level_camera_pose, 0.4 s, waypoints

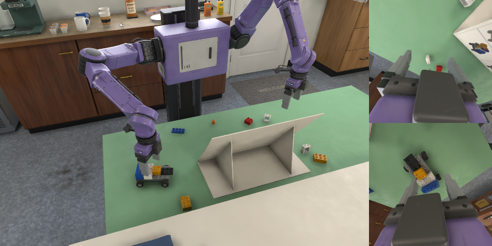R -145 669 616, -1 100 0, -40 0 -92, 71. L 463 626 941, 0 100 0, -73 0 -69, 94. Base. Camera 787, -2 62 79, 100 3 0
R464667404499600500460500408071 L616656485500600500427500431094 B500500500

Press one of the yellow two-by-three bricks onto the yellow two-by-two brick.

R484667390500600500414500449057 B501500500
